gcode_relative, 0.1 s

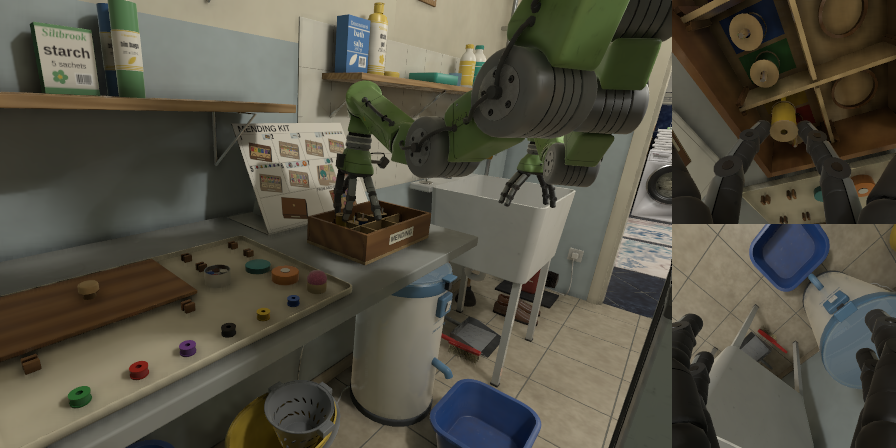R 292 -584 61, 0 0 -100, 68 73 0, 126, tips 18 -74 147, 18 74 147, -18 74 147, -18 -74 147. L 534 2 81, 3 9 -100, -92 39 0, 126, tips 18 103 129, 18 -105 127, -18 -19 155, -18 20 156. Base. Camera -33 688 331, 63 -71 -31, -74 -67 5

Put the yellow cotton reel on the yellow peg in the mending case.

T2 G91 G1 X0.6 Y0.7 Z-7.2
